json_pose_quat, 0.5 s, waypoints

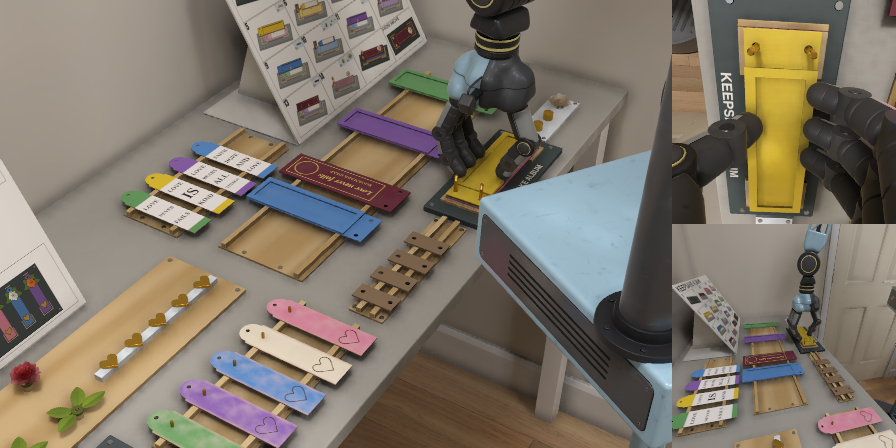R 493 13 43, -1 0 -100, 84 54 0, 33, tips 0 -30 176, 30 26 178, 0 26 178, -30 26 178. Camera -551 719 853, 73 -33 -60, -41 -91 -1
{"arm": {"position": [0.493, 0.013, 0.043], "rotation": [0.003, -0.479, -0.878, 0.000], "gripper": 0.033, "thumb": [0.000, -0.030, 0.176], "index": [0.030, 0.026, 0.178], "middle": [0.000, 0.026, 0.178], "ring": [-0.030, 0.026, 0.178]}}

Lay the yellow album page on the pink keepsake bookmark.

{"arm": {"position": [0.492, 0.013, 0.042], "gripper": 0.040, "thumb": [0.000, -0.033, 0.176], "index": [0.030, 0.031, 0.178], "middle": [0.000, 0.030, 0.178], "ring": [-0.030, 0.030, 0.178]}}
